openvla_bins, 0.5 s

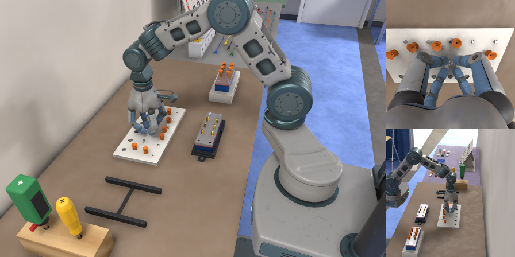R -149 -3 983, 1 78 63, -87 32 -37, 20, tips 0 -19 157, 20 0 157, 0 20 157, -20 0 158. Base. Camera 654, -1 -78 -63

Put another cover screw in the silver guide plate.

128 135 133 128 128 128 30 128 130 128 126 128 128 128 126 128 130 128 128 128 128 128
